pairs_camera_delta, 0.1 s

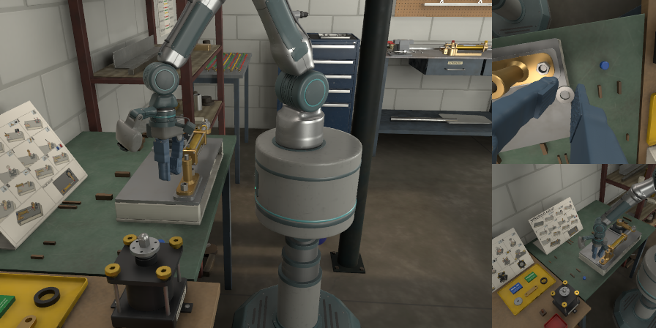R -209 29 1075, -1 95 31, -51 26 -82, 23. Base. Camera 1441, 0 -91 -41

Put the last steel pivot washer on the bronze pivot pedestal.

position x=+8 y=-17 z=+8 rotation rx=+0.6 ry=+21.0 rz=+9.4 grip=-22 | base forward=+0 left=+0 turn_left=+0.0
